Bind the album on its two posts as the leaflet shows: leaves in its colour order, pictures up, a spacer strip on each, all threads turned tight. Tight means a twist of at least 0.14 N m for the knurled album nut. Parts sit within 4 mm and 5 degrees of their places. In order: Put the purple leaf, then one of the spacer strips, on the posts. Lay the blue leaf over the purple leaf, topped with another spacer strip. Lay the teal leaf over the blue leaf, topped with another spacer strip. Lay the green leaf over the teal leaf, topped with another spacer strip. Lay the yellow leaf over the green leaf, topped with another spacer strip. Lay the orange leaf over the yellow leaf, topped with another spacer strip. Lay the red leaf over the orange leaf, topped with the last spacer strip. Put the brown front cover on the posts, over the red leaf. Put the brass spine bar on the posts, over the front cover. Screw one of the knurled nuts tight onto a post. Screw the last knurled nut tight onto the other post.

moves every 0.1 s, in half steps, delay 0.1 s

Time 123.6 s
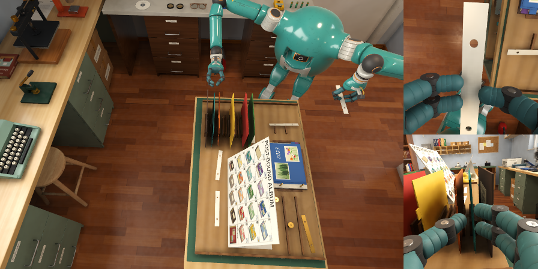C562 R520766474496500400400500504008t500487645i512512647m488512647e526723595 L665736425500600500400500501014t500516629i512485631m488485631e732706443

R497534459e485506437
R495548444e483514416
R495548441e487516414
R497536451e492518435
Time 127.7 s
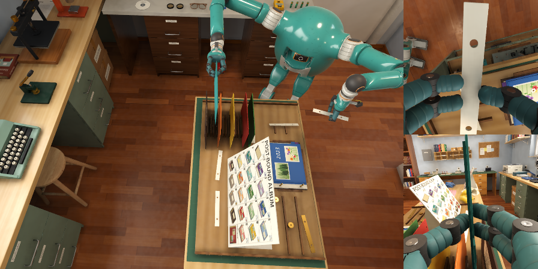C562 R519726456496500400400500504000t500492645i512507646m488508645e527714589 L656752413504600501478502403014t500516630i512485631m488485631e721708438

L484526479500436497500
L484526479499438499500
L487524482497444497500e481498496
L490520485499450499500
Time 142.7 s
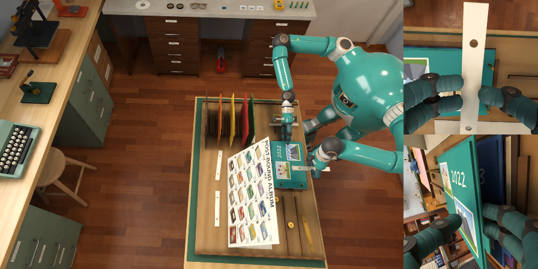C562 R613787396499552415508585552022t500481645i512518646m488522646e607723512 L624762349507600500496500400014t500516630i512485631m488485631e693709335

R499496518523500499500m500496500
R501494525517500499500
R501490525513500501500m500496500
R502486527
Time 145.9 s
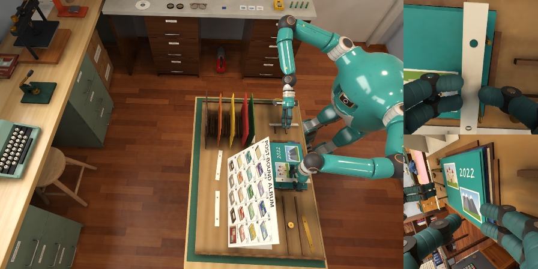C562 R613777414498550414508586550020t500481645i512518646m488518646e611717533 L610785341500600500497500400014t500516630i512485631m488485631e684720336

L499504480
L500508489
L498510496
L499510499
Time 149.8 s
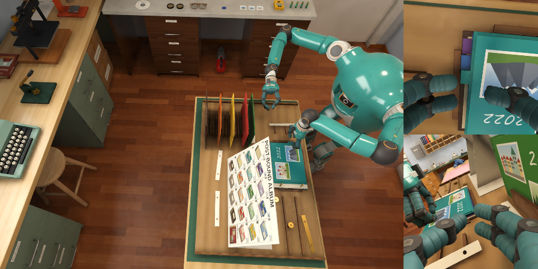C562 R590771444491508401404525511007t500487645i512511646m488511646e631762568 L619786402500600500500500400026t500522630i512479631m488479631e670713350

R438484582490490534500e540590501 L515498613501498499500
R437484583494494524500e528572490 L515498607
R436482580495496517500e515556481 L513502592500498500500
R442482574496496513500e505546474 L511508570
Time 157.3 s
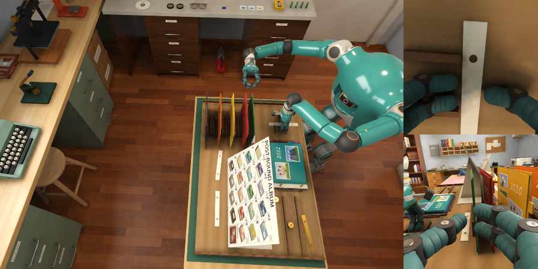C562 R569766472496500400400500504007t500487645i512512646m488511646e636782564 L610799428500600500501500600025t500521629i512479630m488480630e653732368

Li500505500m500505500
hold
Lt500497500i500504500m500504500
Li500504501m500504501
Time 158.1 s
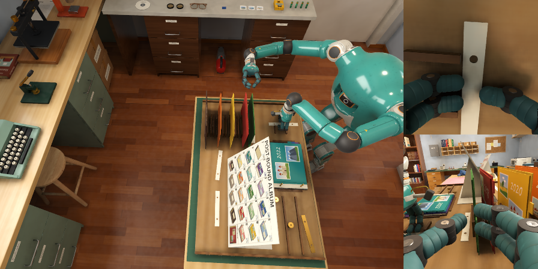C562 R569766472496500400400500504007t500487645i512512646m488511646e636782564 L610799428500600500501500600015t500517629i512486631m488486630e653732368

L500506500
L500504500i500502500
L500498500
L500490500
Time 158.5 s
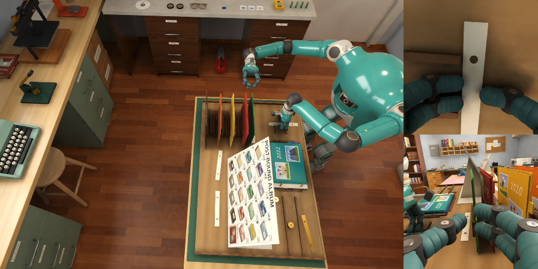C562 R569766472496500400400500504007t500487645i512512646m488511646e636782564 L610799428500600500501500600015t500517629i512486630m488486630e653732368

L500482500
L500476500
L500470500
L500466500
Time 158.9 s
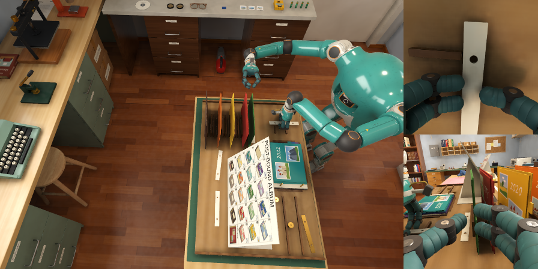C562 R569766472496500400400500504007t500487645i512512646m488511646e636782564 L610795428500600500501500600014t500517629i512486630m488486630e654730368

L500476500
hold
hold
hold
hold
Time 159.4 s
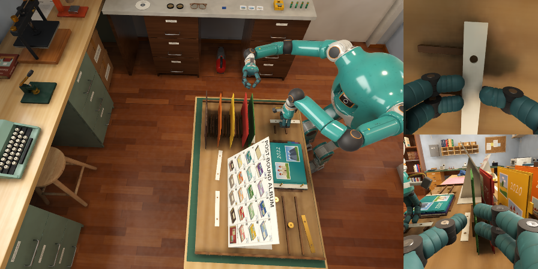C562 R569766472496500400400500504007t500487645i512512646m488511646e636782564 L610791428500600500501500600014t500517629i512486630m488486630e654728368

R498502496501502499500 Lt500497500i500503499m500503499
R493506490504504496500
R488508483507506493500
R484510479510508490500e488494492
R479512475511510488500e487492491 Lt500496498
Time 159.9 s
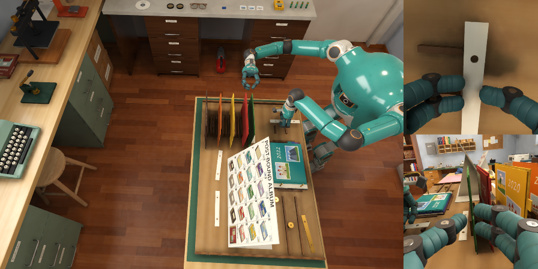C562 R567768469493504400400504507007t500487645i512512646m488511646e635781563 L610792428500600500501500600014t500517630i512486630m488486630e654728368

R475514471512514487500e483486492
R469514469514518485500e480482492
R466512466512520484500e478478491
R463508466511522485500e477474490
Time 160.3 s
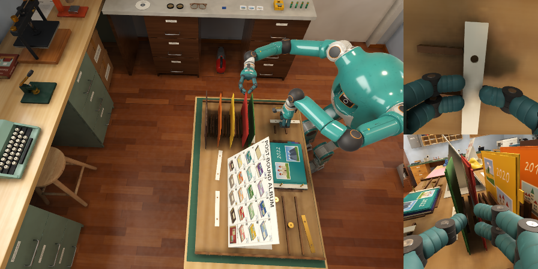C562 R561771463483514402403513519007t500487645i512512646m488511646e631777561 L610792428500600500501500600013t500517630i512486630m488486630e654728368

R462504467509526487500e477472490
R461498466505528488500
R461488466500528492500
R463478469497526494500
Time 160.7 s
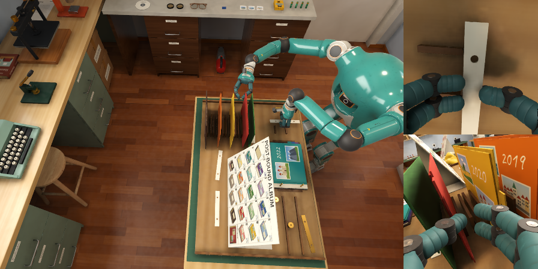C562 R552771455467521408410521537007t500487645i512512646m488511646e626771558 L610791428500600500501500600013t500517630i512486630m488486630e654728368

R468468470491524497500
R473458470486522501500
R482450470480518504500e481458491
R489438468476512508500i500505502e480454489
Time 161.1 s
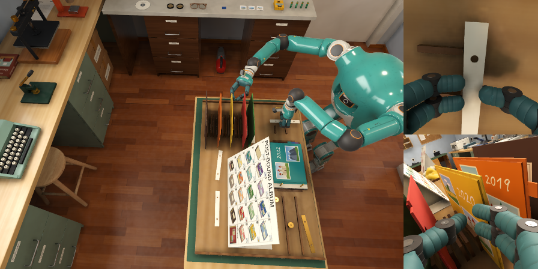C562 R546764449452514413417526550005t500487645i512508645m488510646e622762557 L610791429500600500501500600013t500517630i512486630m488486630e654728368

R490436472475506515500m500503501e481448491
R497448486481500521500i500509504e489444500
R500460503490496526500i500511504e493440504
R505476515495492528500i500504501m500506502e499442510
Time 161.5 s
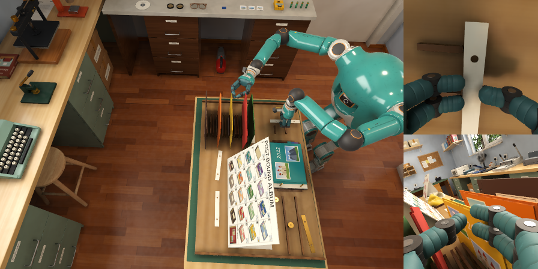C562 R545752445449495414416524548005t500487645i512512647m488508645e619751557 L610792428500600500501500600013t500516630i512486630m488486630e654728368

R511486526500486527500i500499500m500506503
R520498535502482524500
R527502541505482521500m500501500e515456522
R531510546506480517500m500499499e516458521 Li500502500m500502500e501496499
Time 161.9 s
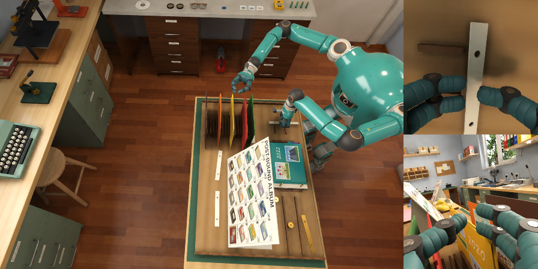C562 R549750451460487409408507539009t500487645i512513647m488514648e621741560 L610791428500600500501500600009t500514628i512488629m488488630e654728368

R536514547506478511500e515458519 Lt500498501i500502501m500502501
R537518548507476507500e516464518 Lt500497501i500503501m500504501
R540524548510478504500m500499500e518474516 Lt500496501i500504501m500504501
R537522548510480501500e519474518 Lt500496500i500504500m500505500
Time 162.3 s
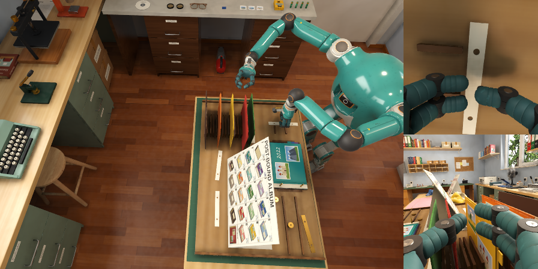C562 R557753461476489403403498524008t500487645i512512647m488513647e625733564 L610791428500600500501500600004t500511629i512491630m488491630e654727368

R494496492499504499500e496504496 L500500500t500496500i500505500m500504500e501502499
Lt500496500m500503500e501498499
R488494481497504500500 Lt500501500i500501500m500501500
Lt500499499i500501499m500502499
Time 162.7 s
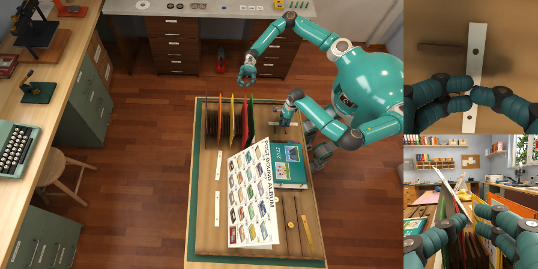C562 R557753461477490403403498524008t500487645i512512647m488512647e625733564 L610791428500600500501500600000t500507629i512495630m488495631e654728368

R500500500 Lt500498499i500502499m500503499
R501502501 L500498500t500497499
R512514511504494498500 L501490499m500502499
R525528523507488498500 L503482497500498500500t500499500i500501500
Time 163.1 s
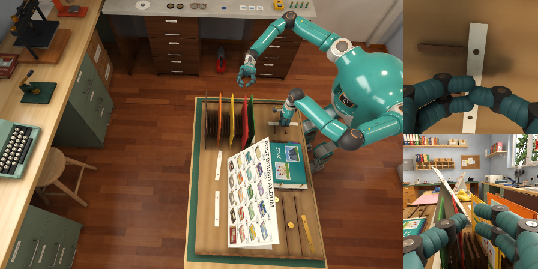C562 R558753462477489403403498523008t500487645i512512647m488512647e625733564 L610791428500600500501500600000t500506629i512496630m488497630e654727368

R538542535510482495500 L503474494500492500500
R545550542511478494500 L502472489500484500500m500501500
R538544538510480495500 L503476479499476501500
R529534527508486497500 L506482470499468501500
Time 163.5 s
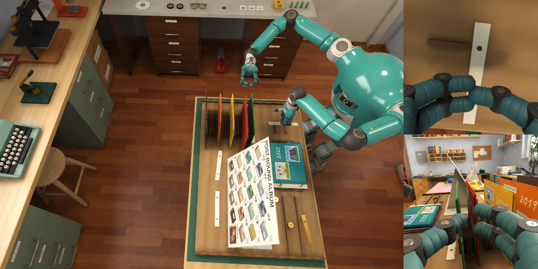C562 R566763470490497401400500510008t500487645i512512647m488512647e627733567 L611785426500600500492500600000t500507629i512496630m488497630e656724366

R517518514504492498500 L507486463500460500500
L507486457500454500500m500501499
L507486452500446500500
L508484447499440501500
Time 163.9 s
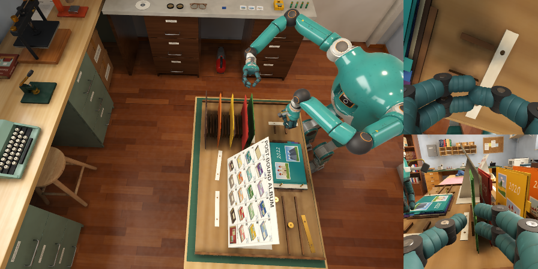C562 R569766472495500400400500505008t500487645i512512647m488512647e628733568 L612782418499600500462500593000t500507629i512496630m488497630e660722359

L509484443499436501500
L509484443500436500500
L509484443500436500500e531480469
L509484443497436500500
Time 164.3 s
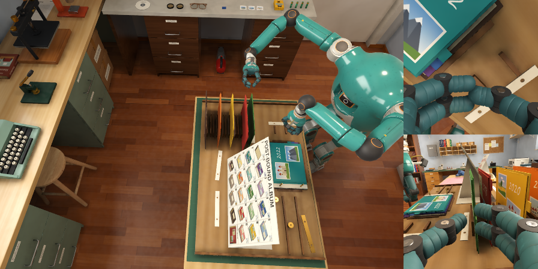C562 R569766472495500400400500505008t500487645i512512647m488512647e628733568 L614779406499600499424500565000t500507629i512496630m488497630e667718351

L508484445497436500500
L508484445499438499500
L509484443499438499500
L509484443497436500500
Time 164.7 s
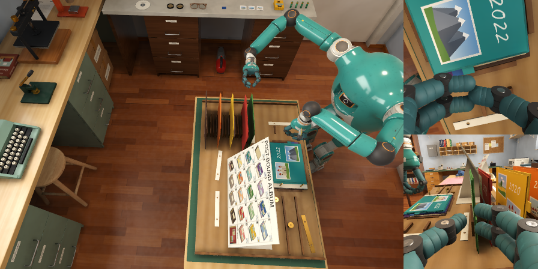C562 R569766472495500400400500505008t500487645i512512647m488512647e628733568 L616775394500600497403500523000t500507629i512496630m488497630e673716346

L508484445497436500500
L508484445500436500500
L509484443500436500500e532486480
L509484443499436499500
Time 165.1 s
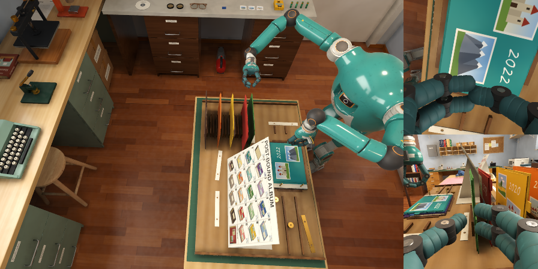C562 R569766472495500400400500505008t500487645i512512647m488512647e628733568 L618772381501600497403500475000t500507629i512496630m488497630e680714341

L508482445499438499500
L508484445499438499500
L509484443499436499500
L509484443499436499500
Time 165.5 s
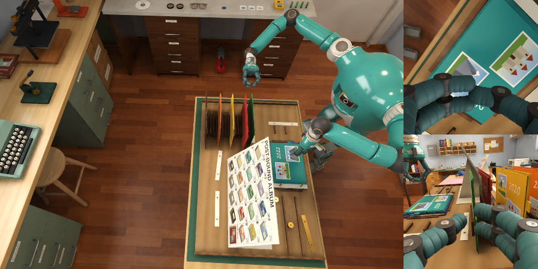C562 R569766472495500400400500505008t500487645i512512647m488512647e628732568 L620768369503600497425500434000t500507629i512496630m488497630e685712338

L508484445499438499500
L508484445499440499500
L508486450499444499500
L507488457499452499500e515492495
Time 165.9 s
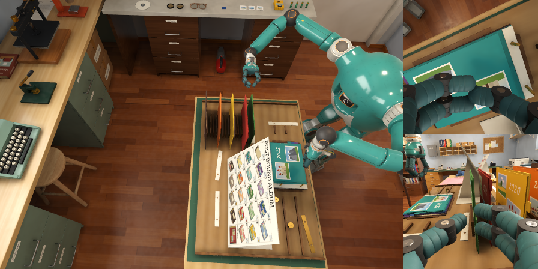C562 R569766472495500400400500505008t500487645i512512647m488512647e628732568 L622765357505600498463500407000t500507629i512496630m488497630e690712335

L506490464499460499500e510490498
L505492472499468499500
L503494479500476500500
L501496484500484500500
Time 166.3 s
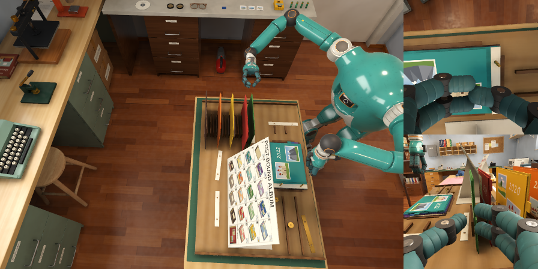C562 R569766472495500400400500505008t500487645i512512647m488512647e628732568 L623763350507600499490500401000t500507629i512496630m488497630e692711335

L500498492500492500500
hold
hold
L499506524t500501500i500499500m500499500
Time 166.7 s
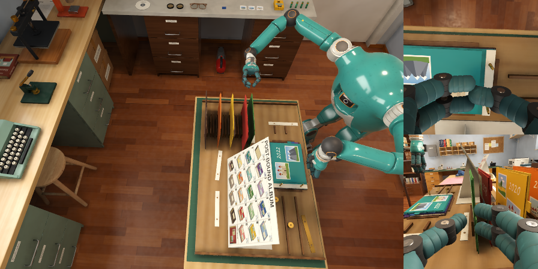C562 R569766472495500400400500505008t500487645i512512647m488512647e628732568 L623762349507600500495500400000t500507629i512496630m488497630e692711334

L499514551t500506500i500493500m500493500
L498522575t500513502i500486501m500489500
L499526592500500503500t500514500i500485500m500484500
L498528602t500510500
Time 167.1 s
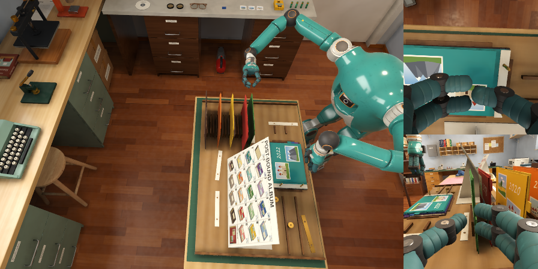C562 R569766472495500400400500505008t500487645i512512647m488512647e628732568 L623766361506600499495500400009t500514630i512488631m488490630e689711336

L497530606t500505500i500494500e463494525
L498532608501500501500t500502500
L498530608500500503500
L498530608
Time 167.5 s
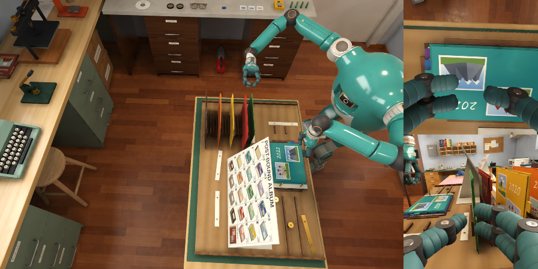C562 R569766472495500400400500505008t500487645i512512647m488512647e628732568 L623772384504600499495499400025t500522630i512480631m488480630e680710343

L497530606503500503500
L497532606503500503500
L497532606500500503500e444502560
L498530605500500503500e447498566
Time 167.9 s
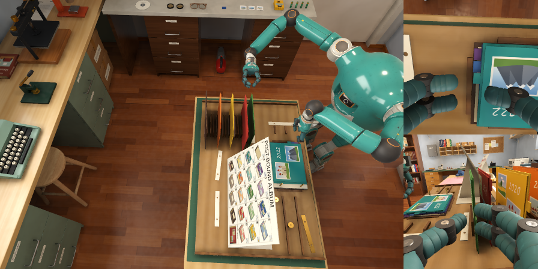C562 R569766472495500400400500505008t500487645i512512647m488512647e628733568 L622779407503600500495500400026t500522630i512480631m488479630e668711354

L496528598
L497528579
L498530561500500503500
L500536535
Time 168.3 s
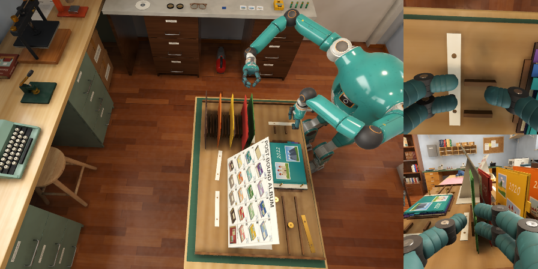C562 R569766472495500400400500505008t500487645i512512647m488512647e628733568 L621785426501600499495499400026t500522630i512480631m488479630e659713366

L501538514501500501500
L500526503
L501510499
hold
